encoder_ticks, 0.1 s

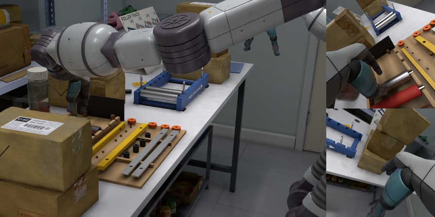R joints -19 22 52 138 44 -81 5, 304 -562 167, 0 0 -100, 94 -34 0, 119, tips 21 -14 152, 30 130 154, 6 130 155. L joints 80 37 -70 60 107 -72 -81, 798 238 88, 1 0 -100, 5 100 0, 18, tips 21 -31 154, 23 -85 155, 9 -54 93. Torso joints 515. Base. Camera 146 1513 617, 26 -90 -34, -96 -29 3
1835,2302,2642,3613,2551,1130,2109,119,21,-14,152,30,130,154,6,130,155,2963,2472,1247,2733,3264,1229,1127,18,21,-31,154,23,-85,155,9,-54,93,515,0,0,2048

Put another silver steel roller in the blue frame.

1835,2302,2642,3613,2551,1130,2109,119,21,-14,152,30,130,154,6,130,155,2955,2463,1249,2716,3262,1234,1114,17,21,-32,154,22,-84,154,9,-54,92,515,0,0,2048
